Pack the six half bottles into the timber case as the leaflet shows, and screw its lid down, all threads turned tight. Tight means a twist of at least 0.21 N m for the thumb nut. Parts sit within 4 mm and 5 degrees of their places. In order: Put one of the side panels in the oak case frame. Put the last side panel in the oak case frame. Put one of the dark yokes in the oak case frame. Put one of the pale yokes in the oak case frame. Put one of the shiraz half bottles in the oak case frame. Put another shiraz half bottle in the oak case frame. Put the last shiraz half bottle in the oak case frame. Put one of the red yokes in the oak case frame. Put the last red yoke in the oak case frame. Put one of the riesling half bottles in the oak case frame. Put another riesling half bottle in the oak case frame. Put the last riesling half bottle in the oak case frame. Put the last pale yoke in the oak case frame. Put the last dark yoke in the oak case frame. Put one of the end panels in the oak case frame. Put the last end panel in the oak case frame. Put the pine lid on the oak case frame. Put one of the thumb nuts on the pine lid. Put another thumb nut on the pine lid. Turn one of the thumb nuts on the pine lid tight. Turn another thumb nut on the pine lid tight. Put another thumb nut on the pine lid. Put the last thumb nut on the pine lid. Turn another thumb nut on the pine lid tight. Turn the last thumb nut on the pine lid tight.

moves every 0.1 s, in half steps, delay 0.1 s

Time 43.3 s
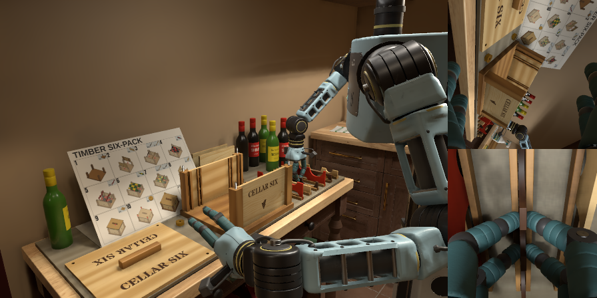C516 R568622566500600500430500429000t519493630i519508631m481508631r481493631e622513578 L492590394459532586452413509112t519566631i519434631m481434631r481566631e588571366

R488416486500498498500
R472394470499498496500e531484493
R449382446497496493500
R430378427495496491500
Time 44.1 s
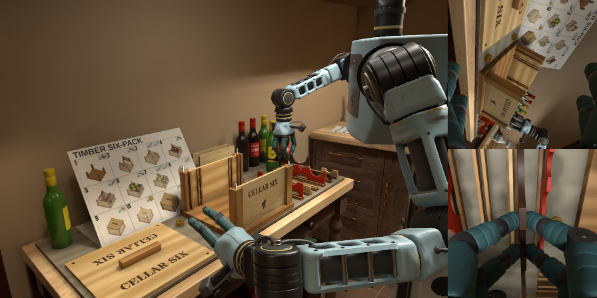C516 R553591550505600497432501427000t519493630i519508631m481508631r481493631e620513578 L492590394459532586452413509112t519566631i519434631m481434631r481566631e589571366

R391404393e348502502
R385416388e338496490
R382432383500500502500e334500473
R376448380501500504500e331500455
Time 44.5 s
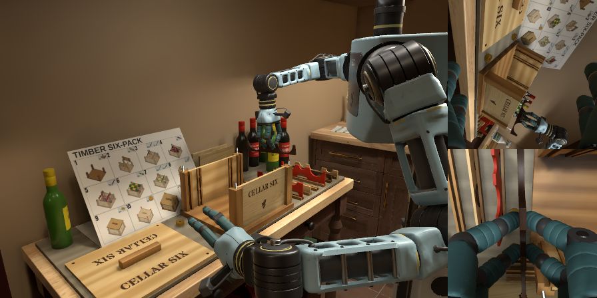C516 R533576532507600496432502427000t519493630i519508631m481508631r481493631e591514578 L492590394459532586452413509112t519566631i519434631m481434631r481566631e589571366

R375466378501502506500e337500439
R373480376503502509500e342502422
R373494378503502509500e354500409
R378504383505502509500
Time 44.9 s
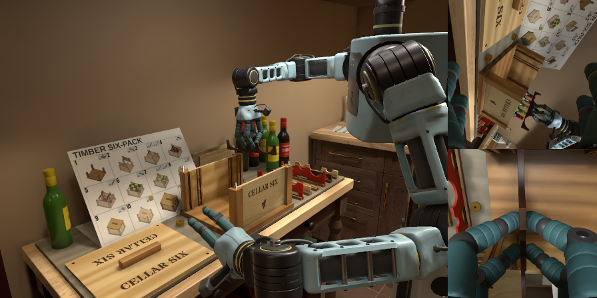C516 R516572516505600497431502427000t519493630i519508631m481508631r481493631e572514571 L492590394459532586452413509112t519566631i519434631m481434631r481566631e589570366

R388512394505502509500
R404518409503502509500
R424524428
R443530447501502506500
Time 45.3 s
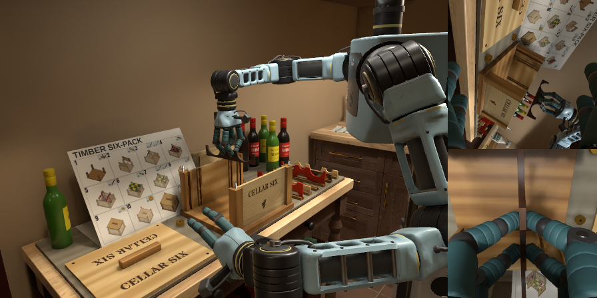C516 R497574498502600500431501428000t519493630i519508631m481508631r481493631e551515552 L492591393459532586452413509112t519566631i519434631m481434631r481566631e589571366

R466538469
R484544485
R495536495
R500522500t500523486i500464472m500464472
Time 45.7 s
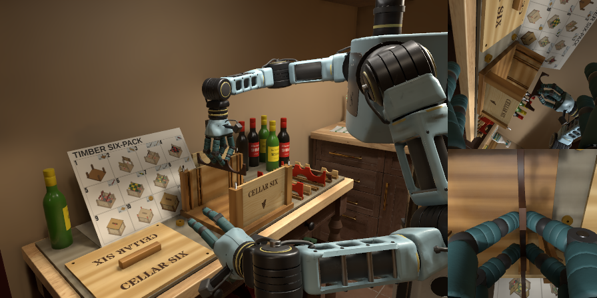C516 R493579494501600500430501428000t519493630i519508631m481508631r481493631e547517547 L492591393459532586452413509112t519566631i519434631m481434631r481566631e589571366

hold
hold
hold
hold
hold
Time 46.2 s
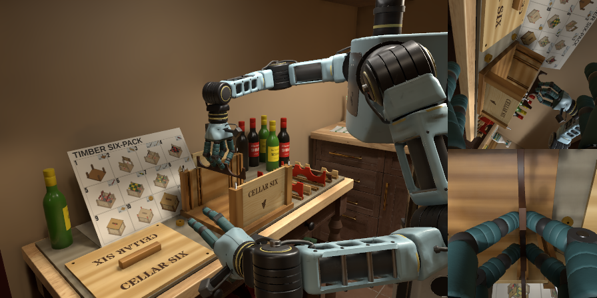C516 R493581494500600500430500428000t519493630i519508631m481508631r481493631e547518547 L492590393459532586452413509112t519566631i519434631m481434631r481566631e589571366

hold
R503498505
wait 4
R504502501500500502500
R504506501497500504500
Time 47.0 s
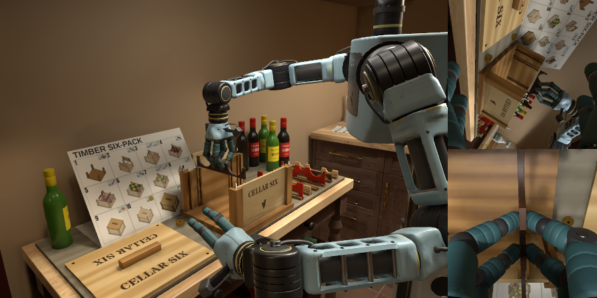C516 R493581494500600500430500428000t519493630i519508631m481508631r481493631e548518547 L492590393459532586452413509112t519566631i519434631m481434631r481566631e589571366

R506512501497502506500
R506512501t500522487
R506514503
R502512502
